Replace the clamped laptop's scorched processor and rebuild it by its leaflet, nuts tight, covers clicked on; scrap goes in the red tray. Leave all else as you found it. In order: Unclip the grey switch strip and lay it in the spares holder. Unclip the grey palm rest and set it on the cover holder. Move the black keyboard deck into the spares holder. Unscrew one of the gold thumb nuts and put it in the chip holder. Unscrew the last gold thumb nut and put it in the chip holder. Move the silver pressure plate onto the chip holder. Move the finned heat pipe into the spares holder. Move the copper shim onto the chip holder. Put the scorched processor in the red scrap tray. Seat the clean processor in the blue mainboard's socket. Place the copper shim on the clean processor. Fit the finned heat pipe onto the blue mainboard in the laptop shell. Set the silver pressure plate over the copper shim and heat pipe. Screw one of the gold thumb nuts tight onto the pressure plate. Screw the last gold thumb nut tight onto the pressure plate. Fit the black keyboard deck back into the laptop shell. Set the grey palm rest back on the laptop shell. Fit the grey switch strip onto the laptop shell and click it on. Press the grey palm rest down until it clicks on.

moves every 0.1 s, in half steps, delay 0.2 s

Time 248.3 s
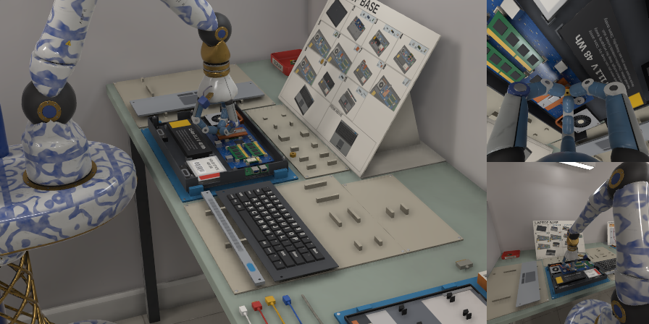C527 R474700677500600500442500581009t500487631i510506632m489507632e419585650

R498502499500614500500
R498502499499614502500
R498502499499614502500
R498502499498614499500
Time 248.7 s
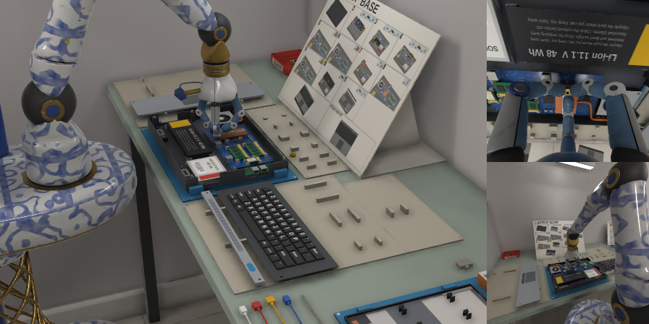C527 R474700677500600500523500597009t500487632i510506632m489507632e418585653

R498502499498614499500
R498502499500614500500
R498502499500614500500
R498502499500614500500
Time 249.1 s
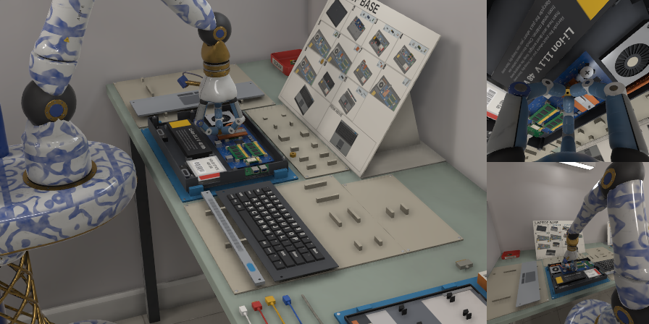C527 R474700677500600500583500555009t500487632i511506632m490507632e417585656

R498502499498614499500
R498502499498614499500
R498502499500614500500
R498502499500614500500
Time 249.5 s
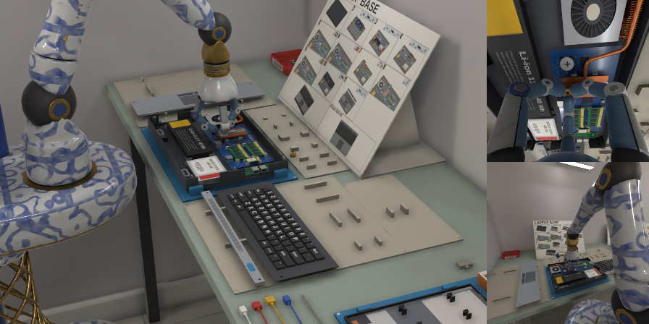C527 R474700677500600500596500473009t500487632i511506632m490507632e416585659

R500500500498614499500
R500500500498614499500
R500500500499614497500
R500500500499614497500
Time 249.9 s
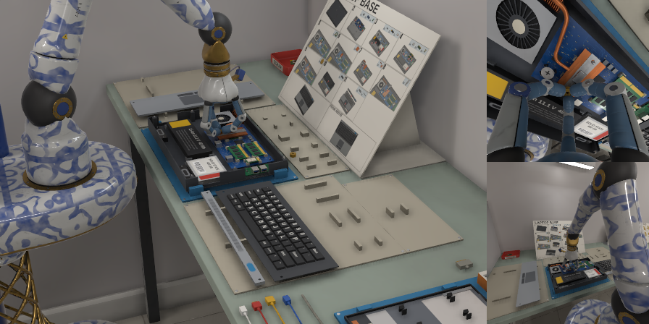C527 R474700677500600500533500406009t500487632i511506632m490507632e415585662

R499500502500614500500
R499500502500614500500
R500500500498606499500e490506529
R500500500498566499500
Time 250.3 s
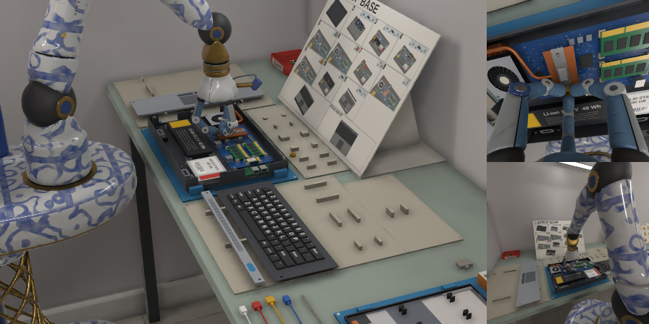C527 R474700677500600500451500413009t500487632i511506632m490507632e413586666

R500500500500524500500
R500500500500504500500
Rt500505496i491496494m508494493
hold
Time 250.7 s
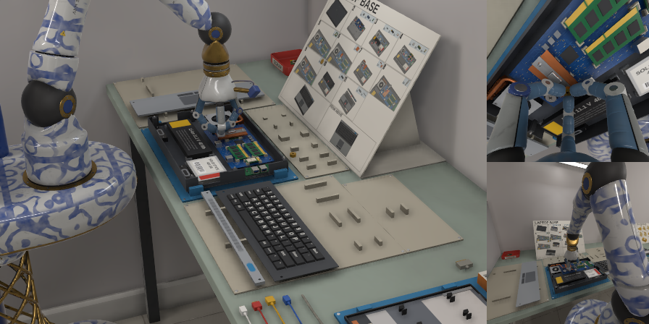C527 R474700677500600500420500440009t500487632i511506632m490507632e412587670

Rt500504497i493497495m506495495
Rt500502499i498499498m502498498
R500500500500496500500t500499500i501500500m500501500
R500500500500484500500i501501500m499501500
R500500500500464500500t500498500i502501500m498501500
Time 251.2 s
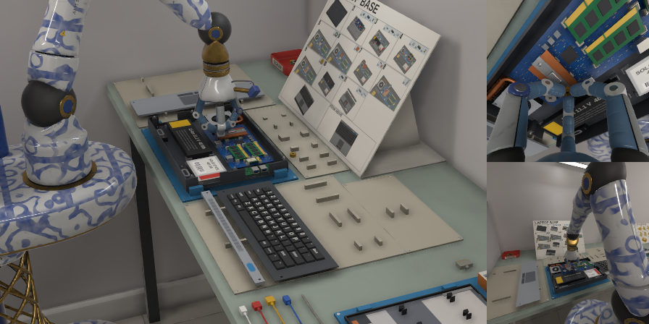C527 R474700677500600500420500440009t500487632i511506632m489507632e412587670

R500500500500432500500t500497500i502501500m497501500
R500500500502402501500t500497500i503501500m497501500
R500500500501388503500m498501500
R500500500499384502500i502501500m498501500
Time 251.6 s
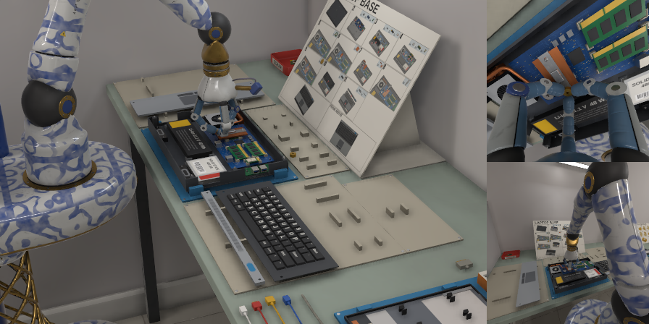C527 R474700677500600500441500419014t500485632i512508632m488509632e412586668

R500500500500384500500m499500500
R500500500502386501500t500499501
R500500500502386501500
R500498500502384501500
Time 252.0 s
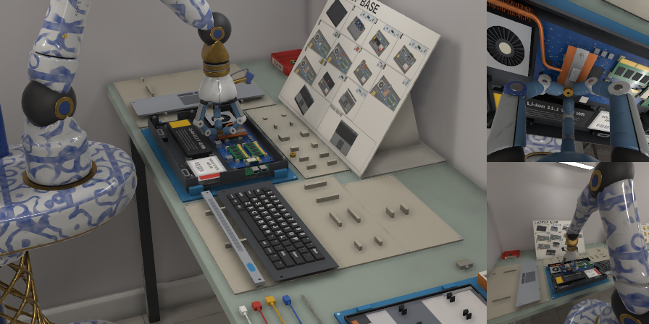C527 R474700677500600500522499402018t500483632i515508632m485509632e414585663

R499500502501384503500i502497501
R498500504499384502500i505494501
R496500507502384501500i507492502
R496500509502384501500i510489502
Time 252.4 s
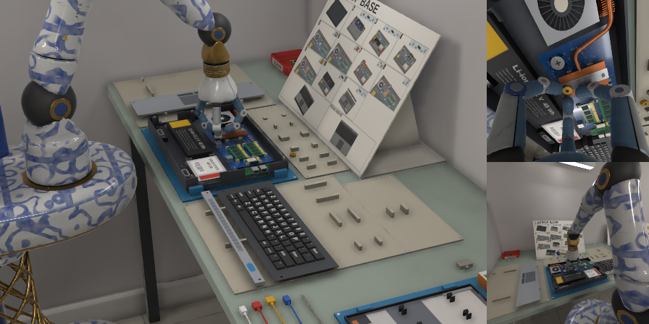C527 R474700676500600500588500453020t500482633i510516631m485509632e416585659

R499500502500384500500i503498500
R501500498500384500500i500501500
R501500498499384502500i499502500m499500500
R500500500501386503500
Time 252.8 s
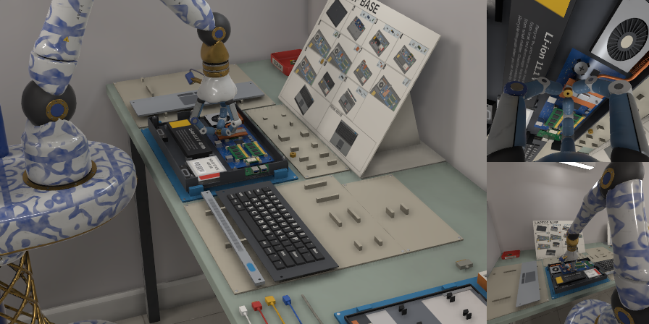C527 R474700677500600500593500536020t500482633i517507633m485509632e417585656

R500500500502384501500e504500493
R499500502502384501500
R498500504500384500500m502503501
R499500506500384500500
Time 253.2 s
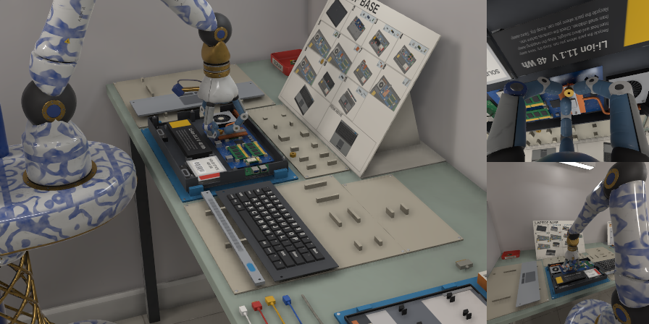C527 R474700676500600500533500595020t500482633i516509633m482505632e418585654

R496500507500384500500m504509502
R496500509502384501500m504514503
R496498503502384501500m501507501
R501498498501384498500m500502500
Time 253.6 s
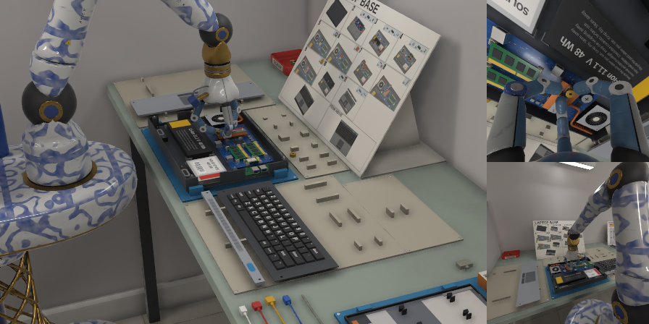C527 R474700677500600500450500586019t500482633i516509633m484503632e419585651

R501500498501384498500m499499500
R500500500500392500500
R500500500500432500500
hold
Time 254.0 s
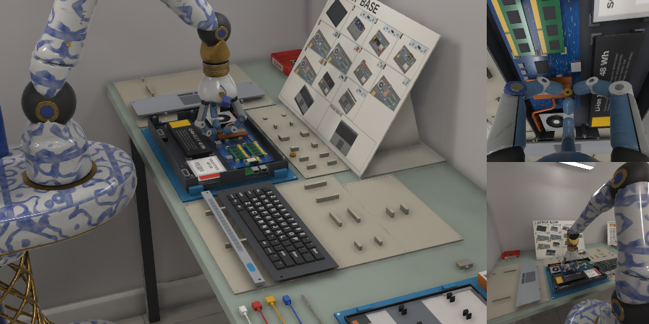C527 R474700677500600500402500517020t500482633i516509633m485510633e420585648

hold
R501500498502500501500
hold
R500500500
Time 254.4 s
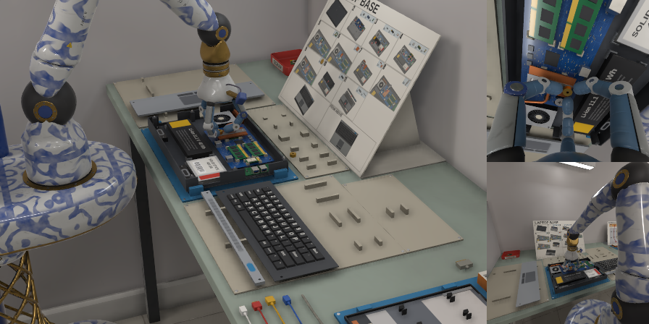C527 R474700677500600500401500487020t500482633i516509633m484509633e421585647

Rt500503500i498499500m503499500
Rt500505500i496498500m505497500
R500500500500502500500i496498500
R500500500500504500500t500504500i496498500m505497499
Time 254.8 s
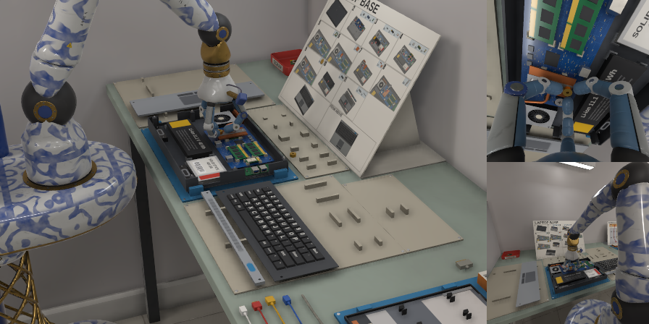C527 R474700677500600500401500487019t500483633i515509633m485509633e421585646

R500500500500508500500t500499500i496497500m501500499
R498500499500524500500t500500499i499499499m502499498
R498502499498544499500t500504497i495497496m506496496
R500502500497574501500t500508495i491495492m510493492
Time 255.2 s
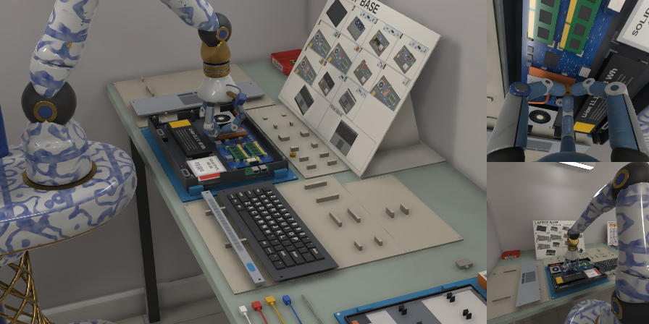C527 R474700677500600500401500489011t500487633i512507633m489506633e421585647

R500500500499600502500t500510494i489494491m512492491
R501500498500612500500
R501500498498614499500i488494491m513491490
R500500500499614502500
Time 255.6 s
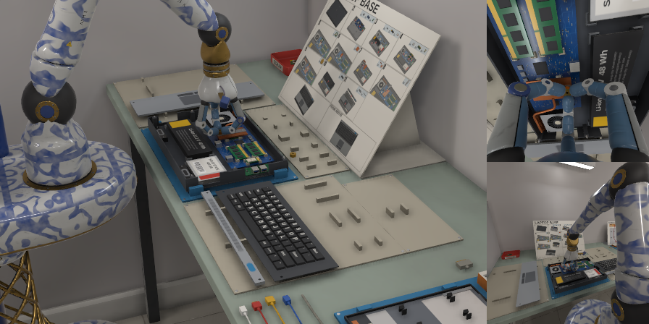C527 R474700677500600500409500541009t500487632i511506632m490507632e420585649

R500502500500614500500
R499502497500614500500
R499502497500614500500
R498502499499614502500
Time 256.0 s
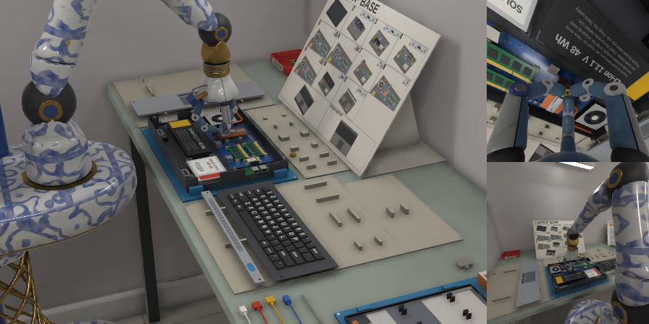C527 R474700677500600500471500596009t500487632i511506632m490507633e419585652

R498502499497614501500
R498502499497614501500
R499502497500614500500
R499502497500614500500
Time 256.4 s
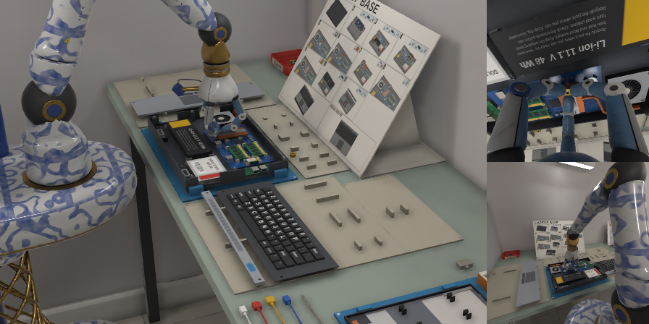C527 R474700677500600500553500585009t500488632i511506632m490507633e418585655

R498502499500614500500
R498502499500614500500m512489490
R498502499498614499500
R498502499498614499500
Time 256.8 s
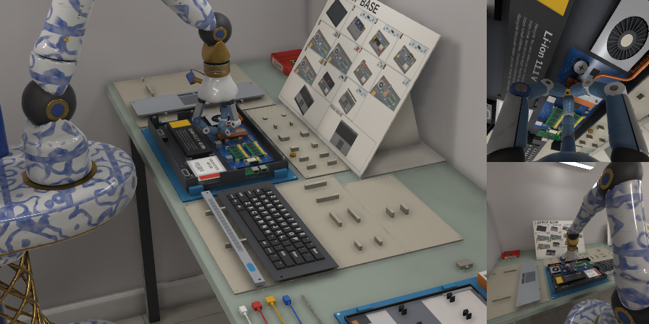C527 R474700677500600500599500516009t500487632i511506632m490507633e417585657

R498502499500614500500
R498502499500614500500
R498502499498614499500
R498500499499614497500
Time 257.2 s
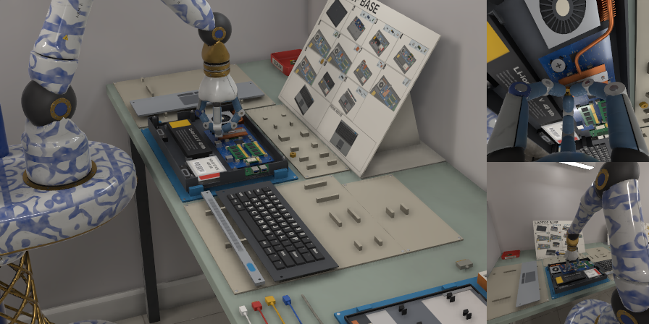C527 R474700677500600500577500436009t500487632i511506632m490507633e416585660

R500500500499614497500
R500500500500614500500
R500500500500614500500
R500500500499614497500
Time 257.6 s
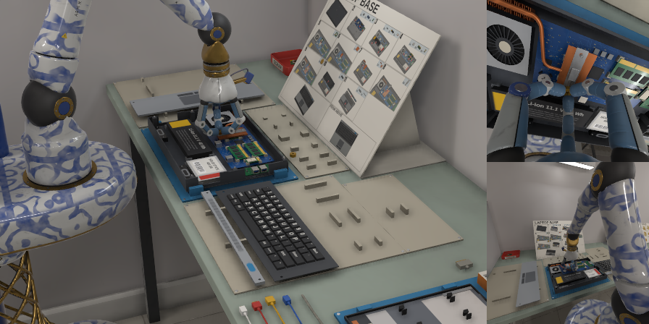C527 R474700677500600500502500400009t500487632i511506632m490507633e414585664

R499500502499608497500
R500500500498568499500
hold
hold
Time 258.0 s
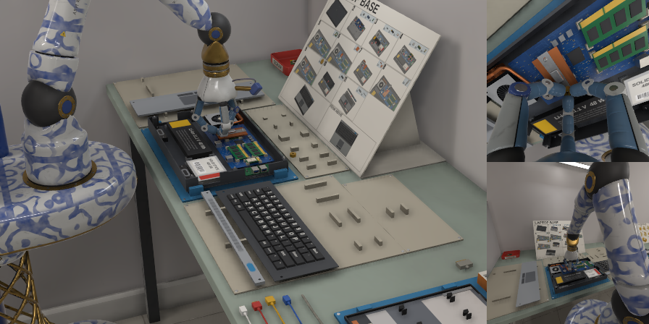C527 R474700677500600500427501432009t500487632i511506632m490507633e412586668

R502500501500500500500m512489489
Rt500507495i491495493m509492492
R500500500t500502499i497498498m503497498
R500500500500496500500t500499500i501500500m499500500
R500500500500482500500t500498500i501501500m499501500
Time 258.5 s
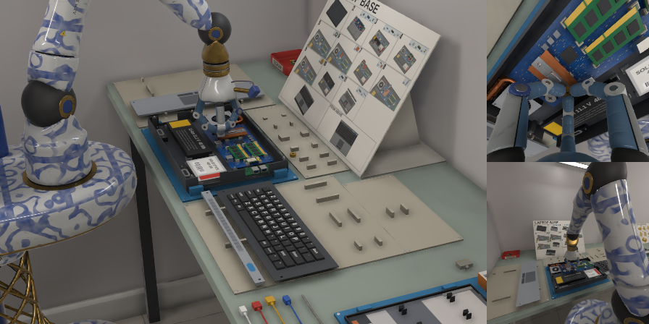C527 R474700677500600500420500440009t500487632i511506632m489507633e412586669

R500500500500464500500t500498500i502501500m498501500
R500500500500432500500t500497500i503501500m498501500
R500500500501402503500t500497500i504502500m497502500
R500500500501386503500m497502500
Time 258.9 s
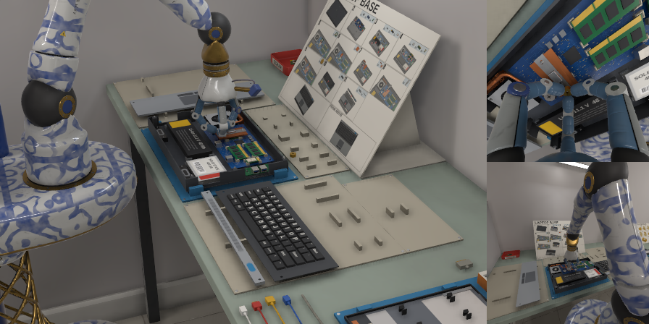C527 R474700677500600500429500430012t500485632i512507632m488507633e412586668

R500500500502384501500
R500500500502384501500
R500498500500386500500e504498488
R500498500500386500500
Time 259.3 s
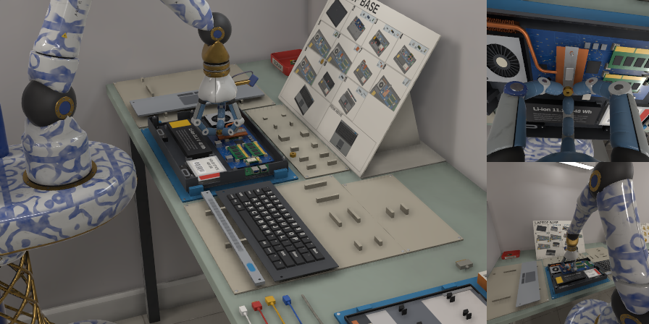C527 R474700677500600500500500400019t500483632i515509632m485509633e414585664

R499500502502384501500
R499500502501384503500i501497500
R498500504501384503500
R497500505502384501500i505493501
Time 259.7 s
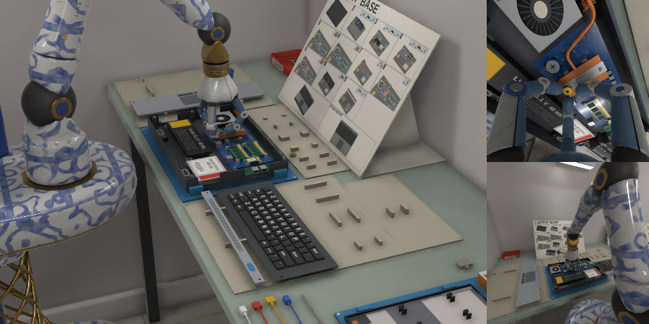C527 R474700677500600500576500435021t500483632i512515632m485509633e415585661

R496500507502382501500i508490502
R499500502500384500500m500499500
R501500498500384500500
R500500500502384501500
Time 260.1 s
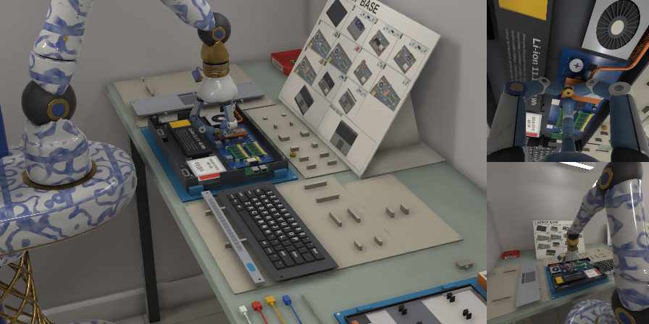C527 R474700677500600500600500505020t500482632i514510632m485509633e416585657

R500498500502386501500
R500498500500386500500
R499500502500384500500
R498500504500384500500m502503499e503502495
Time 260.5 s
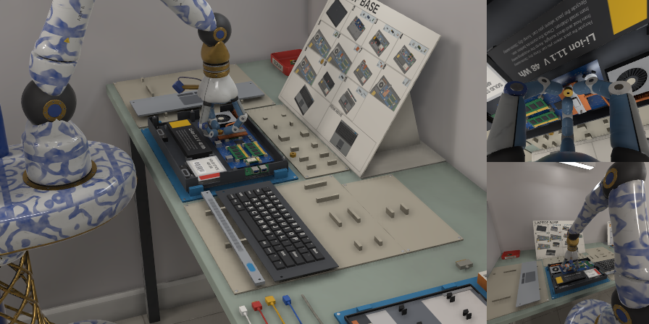C527 R474700677500600500552500585020t500482632i516508633m484507633e418584654

R498500504500384500500m504508500
R496500507500384500500m505511500
R496498509502382501500m505516501
R496498507500382500500m502511501
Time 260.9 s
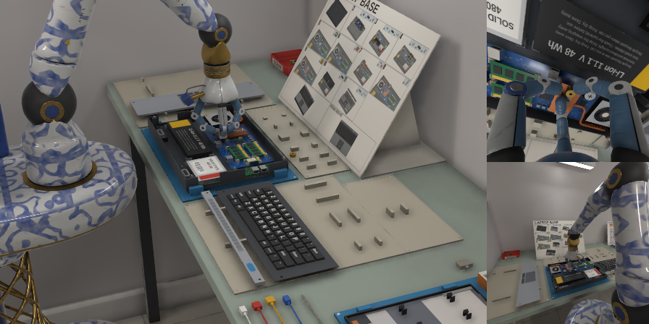C527 R474700676500600500470500595021t500482632i516508633m481497631e419585652

R500500500500384500500m499501501
R501500498501384498500m499498501
R501498498503392499500
R500498500502434501500
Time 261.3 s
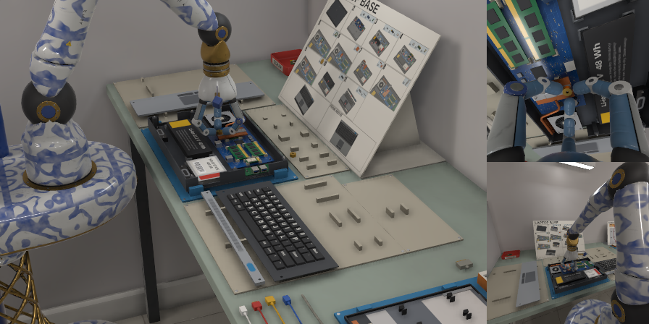C527 R474700677500600500408500538020t500482632i516508633m485511632e420585649

R500500500500476500500m500499500
hold
hold
R500502500500502500500t500503500i497499500m503498500
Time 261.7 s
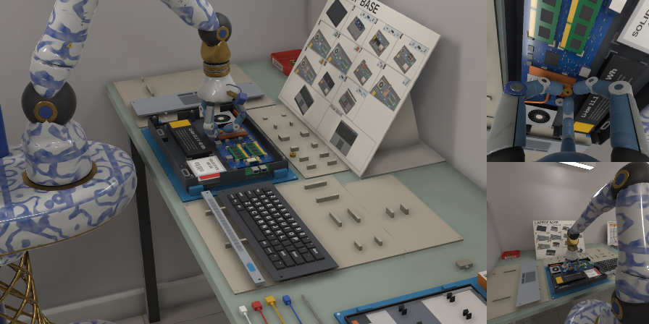C527 R474700677500600500401500487020t500482632i516508633m485509633e421585647

Rt500505500i495498500m505497500
R500502500500504500500
R501500498500510500500t500504501i495497500m505497500
R500500500500524500500t500499500i499499499m501499499
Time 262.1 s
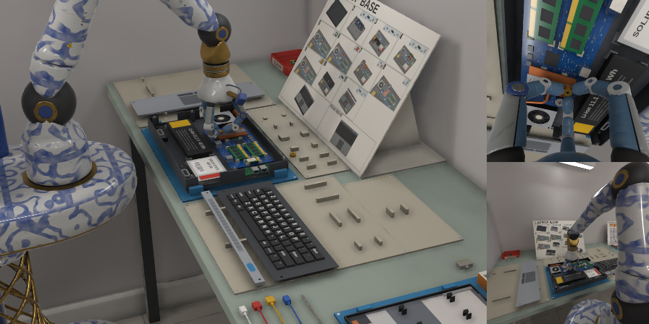C527 R474700677500600500401500487015t500485632i513508633m487508633e421585647

R498500499500544500500t500503497i495497495m506496495
R500502500499574502500t500507495i490495492m510494491
R500502500499600502500t500509494i488494491m512492490
R500500500500610500500m513492490
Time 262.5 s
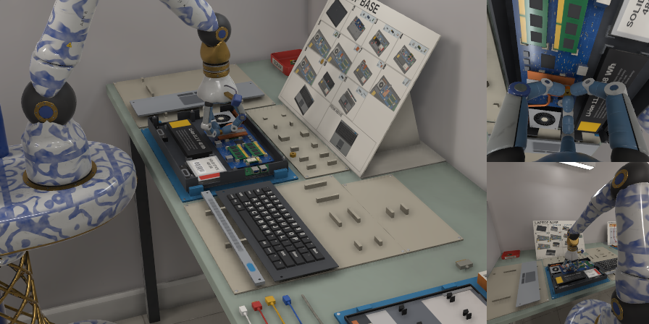C527 R474700677500600500400500506010t500486632i511506632m489506633e420585648

R500500500498612499500
R501502498497614501500
R501502498499616502500
R499502497500616500500
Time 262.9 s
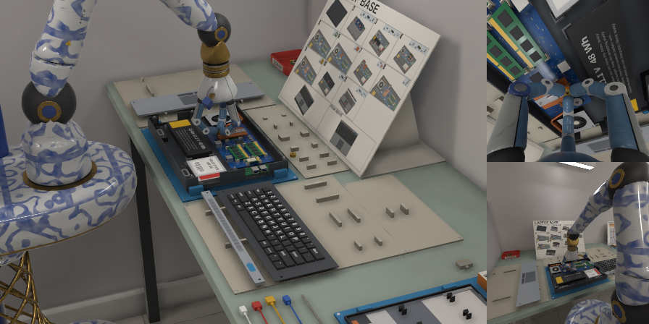C527 R474700677500600500434500575009t500487632i511506631m490507633e419585650

R499502497500614500500
R499502497500614500500
R499502497500614500500m512491489
R498502499497614501500
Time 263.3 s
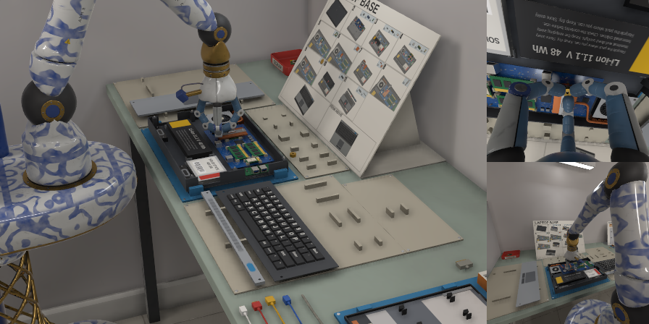C527 R474700677500600500513500599009t500487632i511506631m490507633e418585653

R499502497497614501500
R499502497500614500500
R498502499500614500500
R498502499500614500500
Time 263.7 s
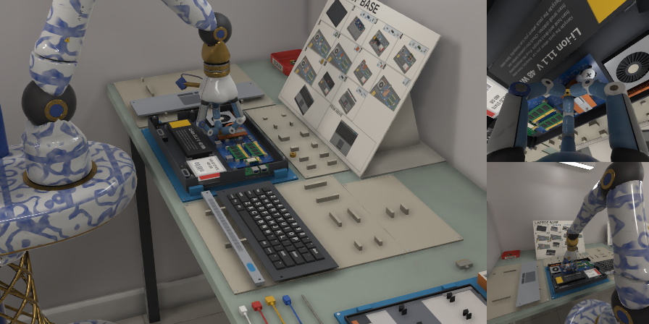C527 R474700677500600500583500555009t500487632i511506631m490507633e417585656

R498502499498614499500
R498502499498614499500
R498502499500614500500t500509494i488495493m512490489
R498500499500616500500
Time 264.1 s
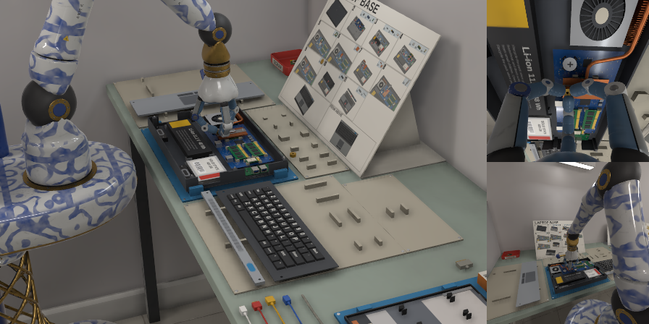C527 R474700677500600500599500484009t500487632i511506631m490507633e416585659

R498500499498614499500
R498502499498614499500
R498502499499614497500
R498500499498614499500
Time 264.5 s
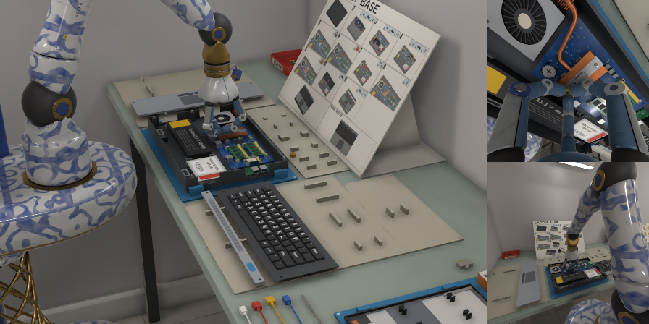C527 R474700677500600500543500410009t500487632i511506632m490507633e415585662

R498500499500614500500
R500500500498614499500
R500500500498606499500
R500500500501568498500
